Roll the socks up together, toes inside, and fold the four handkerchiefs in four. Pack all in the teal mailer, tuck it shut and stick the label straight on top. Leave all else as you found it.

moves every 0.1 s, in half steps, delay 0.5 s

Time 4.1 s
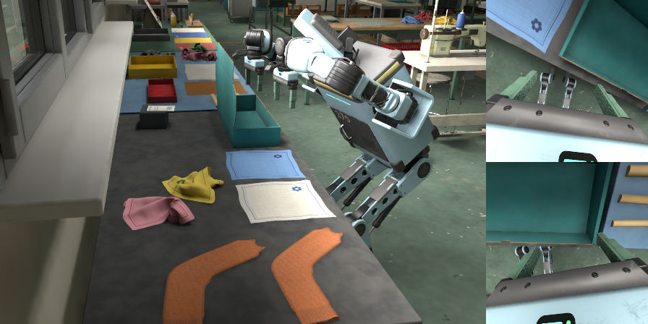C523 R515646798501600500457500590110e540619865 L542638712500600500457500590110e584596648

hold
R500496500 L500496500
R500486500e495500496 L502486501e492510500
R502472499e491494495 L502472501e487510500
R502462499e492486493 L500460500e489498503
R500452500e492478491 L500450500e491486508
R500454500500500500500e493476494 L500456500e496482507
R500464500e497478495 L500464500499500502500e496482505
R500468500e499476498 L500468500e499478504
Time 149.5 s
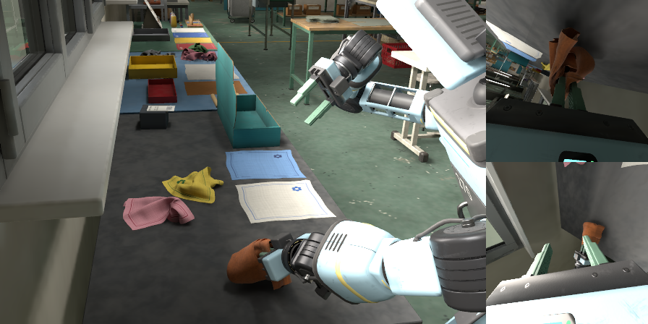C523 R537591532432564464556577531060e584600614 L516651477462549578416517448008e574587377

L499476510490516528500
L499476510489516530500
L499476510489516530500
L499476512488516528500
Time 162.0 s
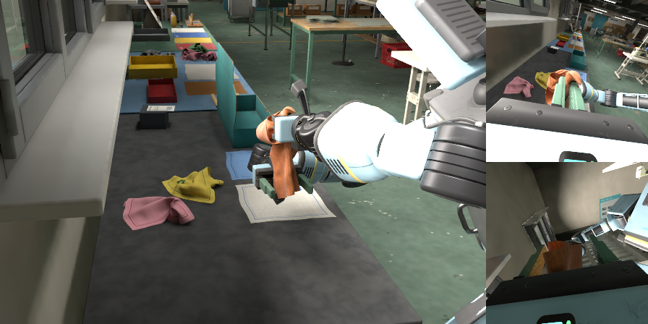C523 R531626501527495404596500527080e585648583 L525588511474518595596500527008e572562392

hold
hold
R500500500500500500486
hold
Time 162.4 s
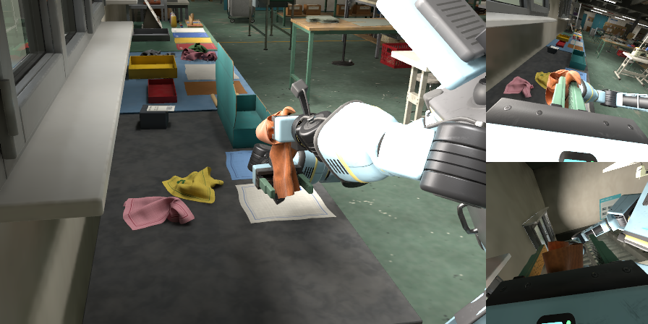C523 R531626501527495404596500527080e585648584 L525588511474518595596500527008e572562392

hold
hold
R500500500500500500487
hold
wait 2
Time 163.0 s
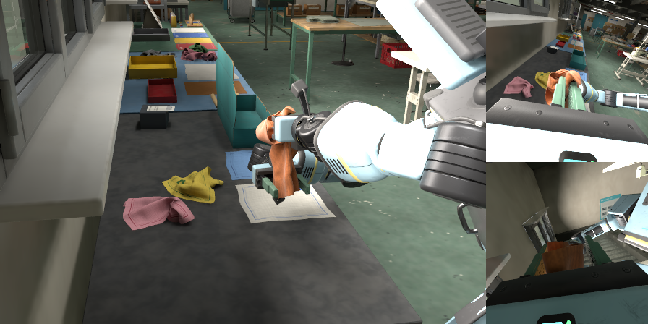C523 R531626501527495404596500527066e585648584 L525588511474518595596500527008e572562392

R500500500500500500487
hold
hold
hold
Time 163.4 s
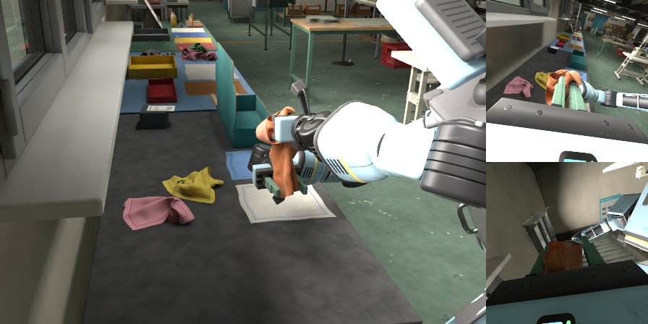C523 R531626501527495404596500527053e585648584 L525588511474518595596500527008e572562392

R500500500500500500490
R500500500500500500490
R500500500500500500495
hold
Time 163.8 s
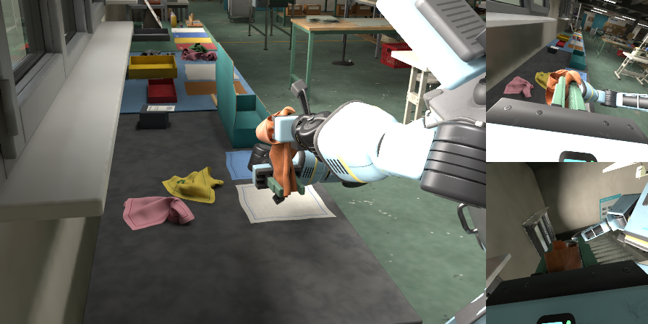C523 R531626501527495404596500527040e585648584 L525588511474518595596500527008e572562392

hold
hold
R500500500500500500490
R500500500500500500490
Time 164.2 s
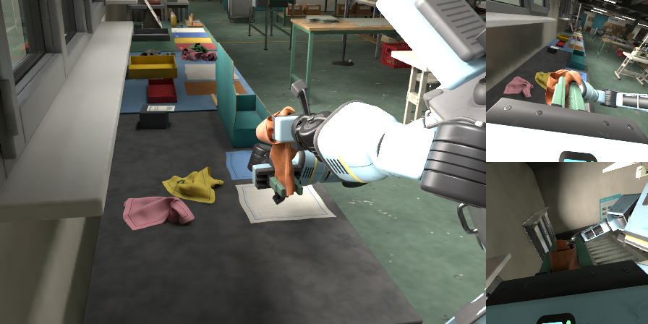C523 R531626501527495404596500527030e585648584 L525588511474518595596500527008e572562392

R500500500500500500497
hold
hold
hold
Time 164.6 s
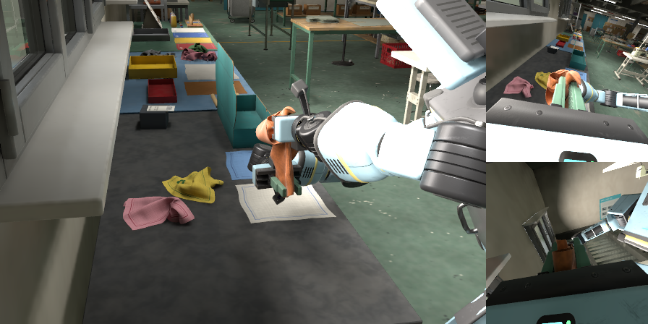C523 R531626501527495404596500527015e585648584 L525588511474518595596500527008e572562392

R500500500500500500494
R500500500500500500494
hold
hold
hold
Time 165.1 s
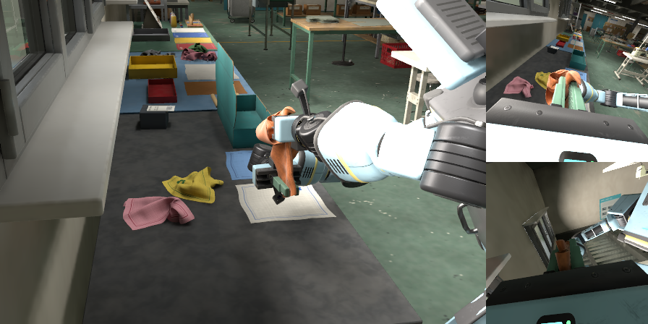C523 R531626501527495404596500527012e585648584 L525588511474518595596500527008e572562392

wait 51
R527492508e516504525 L501502498
R555484518502500501500 L501504498
R562474522 L502504499
R556466521502500501500 L502504499
R548458520504500501500 L499506496
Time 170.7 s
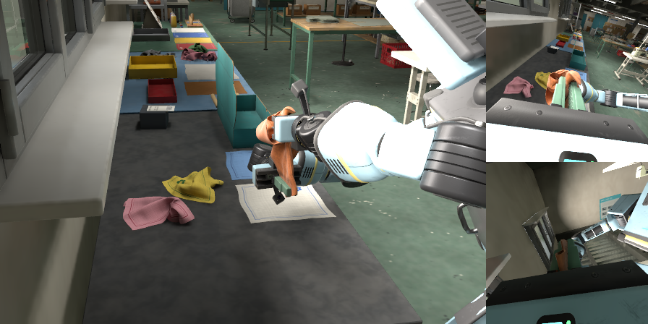C523 R531626501527495404596500527005e585648584 L525588511474518595596500527008e572562392

R542450521 L499506496
R538442519502498501500 L501506498
R532438518502498501500 L501506498
R526432518502500501500 L501506496
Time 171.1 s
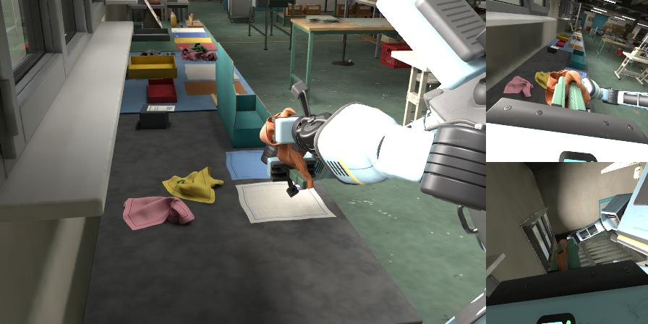C523 R544621505527497404596499527005e591649593 L525588511474518595596500527008e572563391

R520428516502500501500 L501506496
R514426517504500501500 L501504498
R509424513 L501504498
R500424513502500501500 L501506496
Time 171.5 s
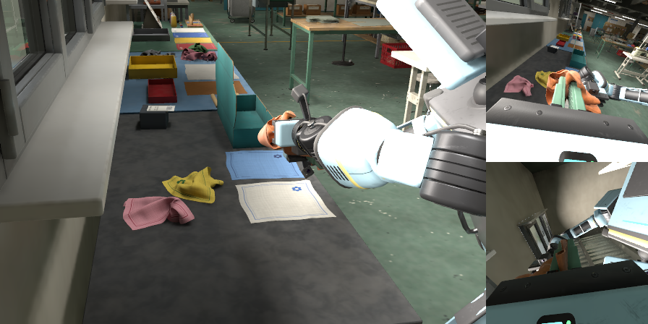C523 R551611509527499404596499527005e593647599 L525590510474518595596500527008e572564390

R495424511 L501506496
R489424509501500502500 L501506498
R483426508 L501506498
R476428505504500501490 L499506496
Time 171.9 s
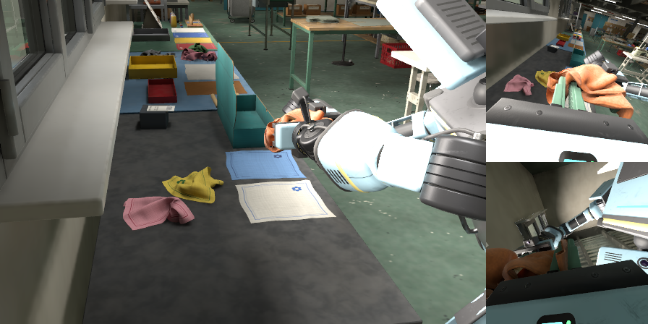C523 R555593512527502404596499527005e589637604 L525591510474518595596500527008e572566390

R470432502 L499508496
R465434500502500501500 L499510496
R457440498501500502500 L499510496
R449448496503500503500 L499508498500500500500
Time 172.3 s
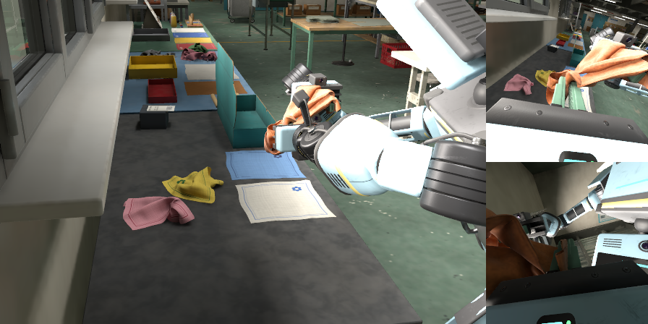C523 R553577514527503404596500527006e583627603 L526592509474517595596500526008e572567389

R443454494 L499508498
R434464491504502501500 L499508496
R432474489 L501506496
R457488490
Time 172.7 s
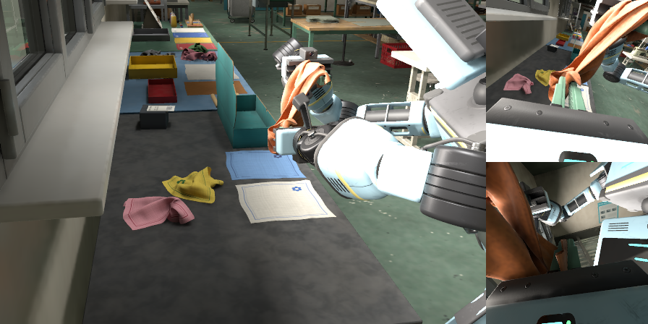C523 R547565515527506404596499527005e577618600 L526593509474517595596500526008e572568388

R485498496 L500500500
hold
hold
R500502500502500501500
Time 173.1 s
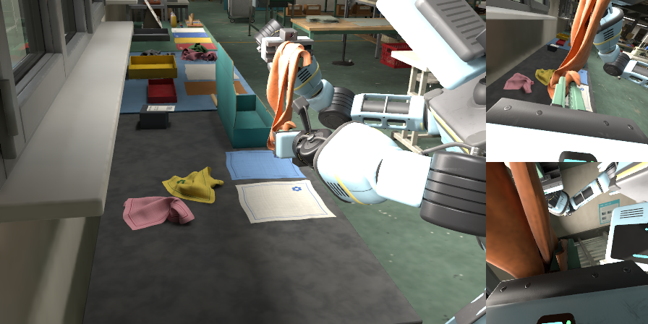C523 R532555513527508404596500527004e568602589 L526595508474517595596500526007e572570387

L500500500500500500506
L500500500
R500500500
hold
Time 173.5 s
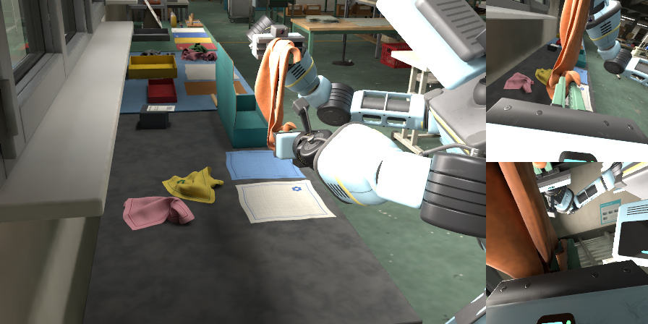C523 R530554513527508404596500527004e568601587 L526595508474517595596500526007e572570387

hold
hold
hold
hold
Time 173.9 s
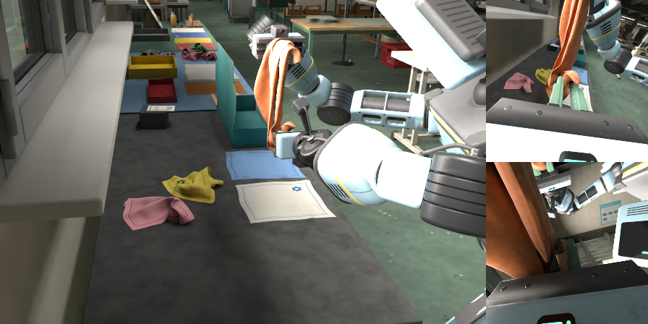C523 R530555513527509404596500527004e568601587 L526595508474517595596500526014e572570387

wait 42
L500500500500500500513
hold
hold
hold
L500500500500500500514
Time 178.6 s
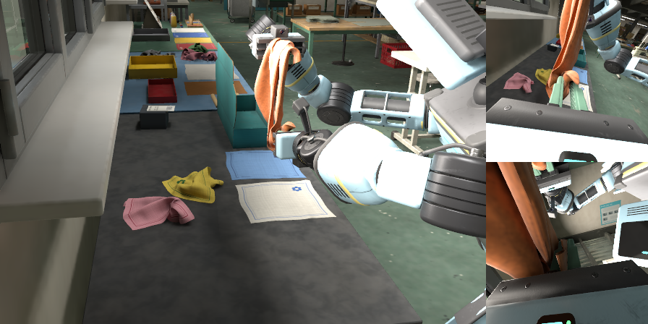C523 R530555513527509404596500527004e568601587 L526595508474517595596500526014e572570387

hold
hold
hold
R500496500 L502502494500500500506
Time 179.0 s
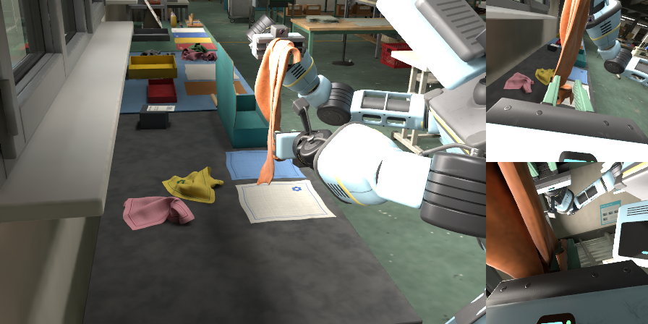C523 R530555513527509404596500527004e568601587 L526595508474517595596500526027e572570387

R499488498 L506508481e510498486
R497482495 L508512467500500500506e519494476
R496480493 L509514461
R496480493 L509514461500500500505
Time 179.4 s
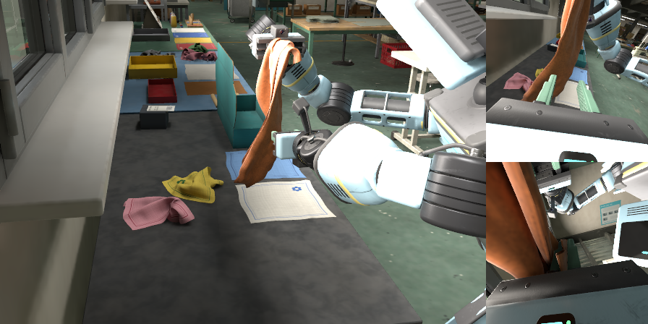C523 R530555513527509404596500527004e568601587 L526595508474517595596500526041e572570387

R495478494 L509514463
R495480494 L509514463500500500506
R495480494 L509514463
R497480495 L511514464500500500506
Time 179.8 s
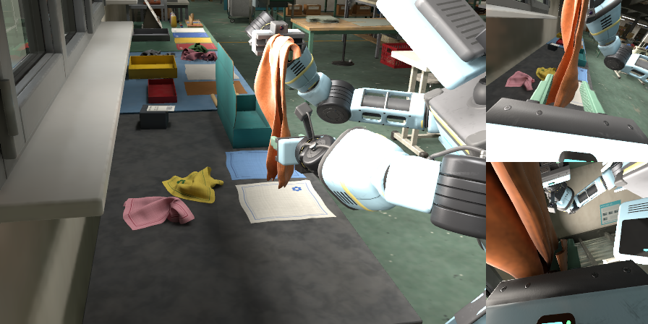C523 R529552512527509404596500527004e567599586 L527597503474517595596500526053e574569385

R497480495 L509512463
R497482495 L508512467
L505508483e512502487
R498498499 L502504494e504504495
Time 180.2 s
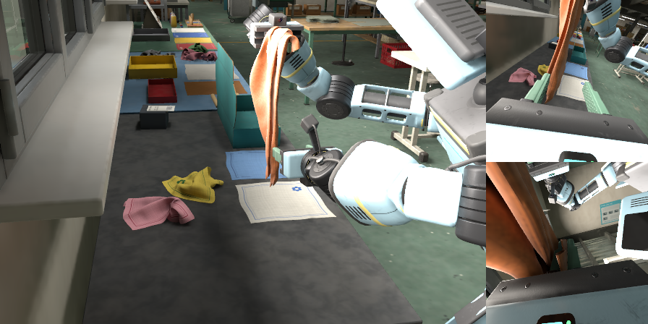C523 R528547511527509404596500527004e566594583 L529600494474517595596500527064e580570377

Le500500500
hold
hold
hold
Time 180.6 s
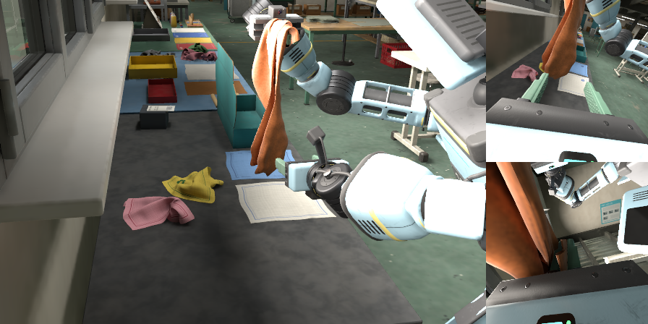C523 R528543510527509404596500527004e566591582 L531602487474517595596500527070e584570373

hold
hold
hold
hold
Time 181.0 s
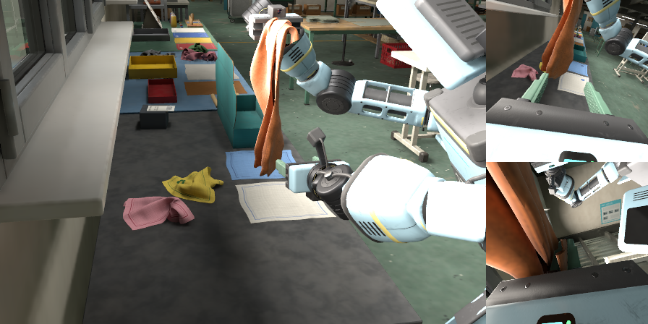C523 R528543510527509404596500527004e566591581 L531603487474517595596500527070e584570373

hold
hold
hold
hold
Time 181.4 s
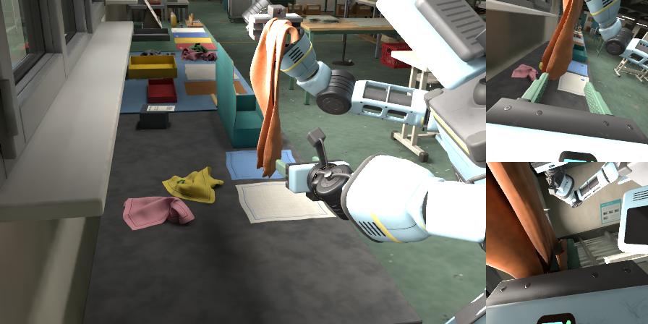C523 R528543510527509404596500527004e566591581 L531603487474517595596500527070e584570373

hold
hold
hold
hold
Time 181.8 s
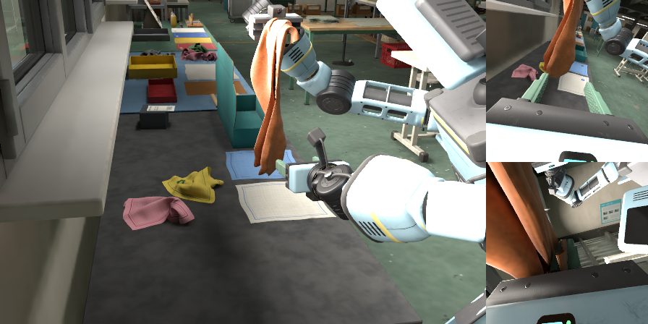C523 R528543510527509404596500527004e566591581 L531603487474517595596500527070e584570373

hold
hold
hold
hold
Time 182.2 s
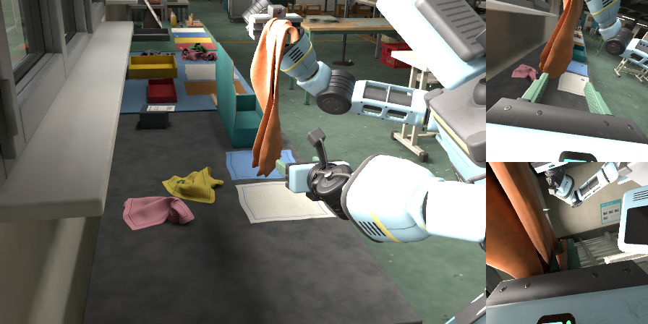C523 R528543510527509404596500527004e566591581 L531603487474517595596500527070e584570373

hold
hold
hold
hold
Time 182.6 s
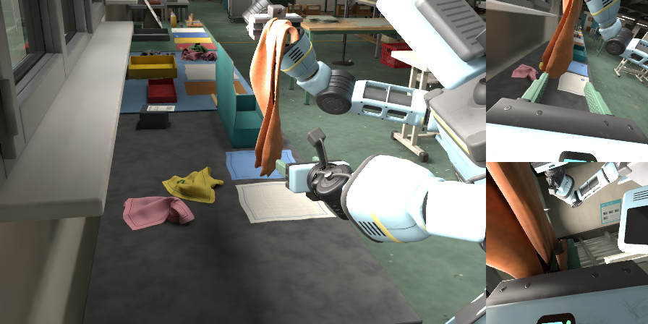C523 R528543510527509404596500527004e566591581 L531603487474517595596500527070e584570373

hold
hold
hold
hold
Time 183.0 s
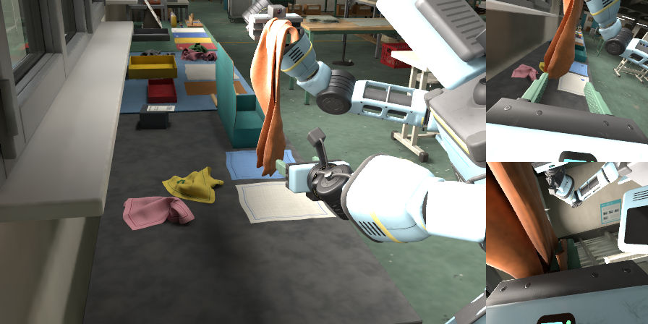C523 R528543510527509404596500527004e566591581 L531603487474517595596500527070e584570373

hold
hold
hold
hold
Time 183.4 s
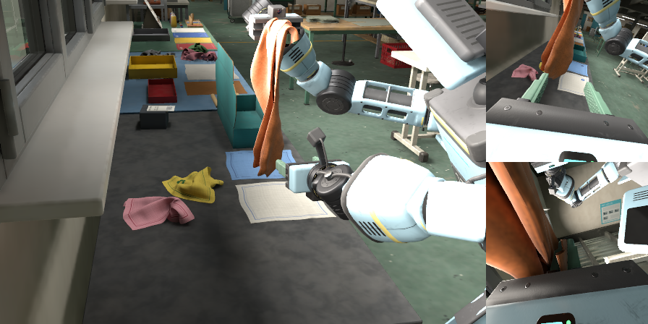C523 R528543510527509404596500527004e566591581 L531603487474517595596500527070e584570373

L503502503498502506500
L505506506496506513500
L506512508494508521500e492520498
L507516510493510531500
L509518511491510539500
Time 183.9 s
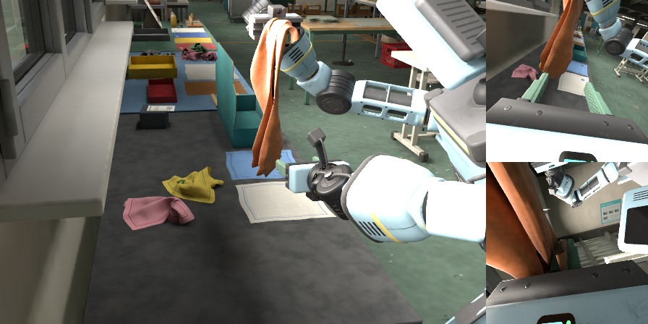C523 R528543510527509404596500527004e566591581 L531603487474517595596500527070e584570373

L511520512490512547500
L511520512491514554500
L509522511489514559500e492548493
L505522510489512566500
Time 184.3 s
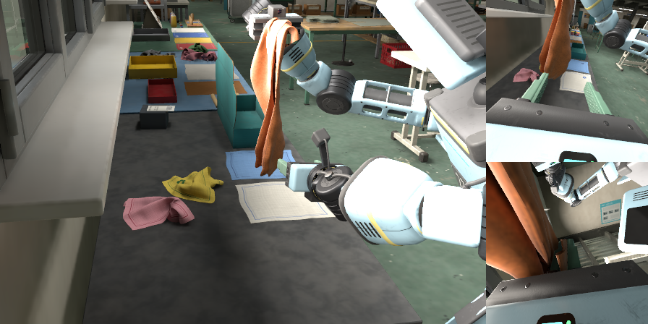C523 R528543510527509404596500527004e566591581 L532605489477517596596517521070e583574373

L504522507490510570500
L501518502489508574500
L498518499488506576500
L493516496488502578500
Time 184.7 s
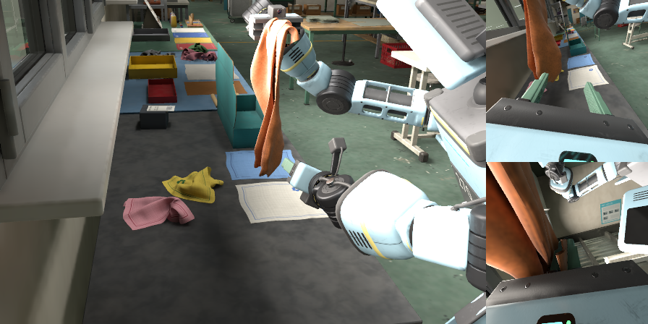C523 R528543510526509404596500527004e566591581 L534609491479516596584554509070e580583372

R500500500 L490516493488500576500
L487514488489498574500
L486512485488496571500
L486510483487494567500
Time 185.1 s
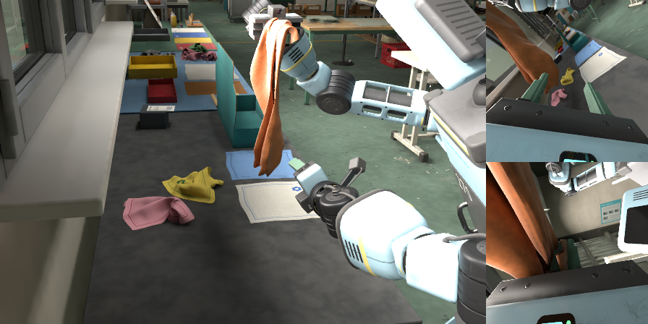C523 R528543510527509404596500527004e566591581 L535614492477513597542591498070e580594371

L486508483488492563500
L486508483488492555500
L488506484488492547500
L490504485489492538500
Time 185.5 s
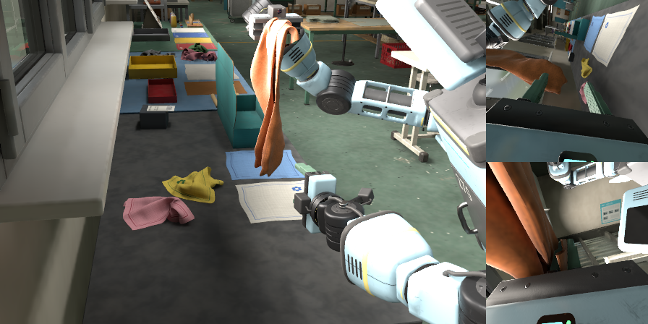C523 R528543510527509404596500527004e566591581 L532617490470507595487599489070e582606369

L491504487491492531500
L495504490493494523500
L497502495497498512500
L499500498499500504500
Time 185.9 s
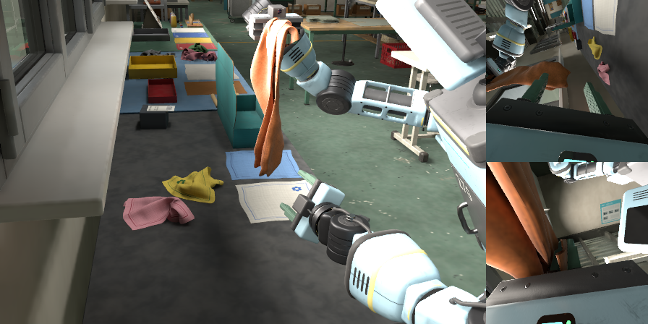C523 R528543510527509404596500527004e566591581 L529618486463502593449583478070e586614368

hold
hold
hold
L499500502500500500500
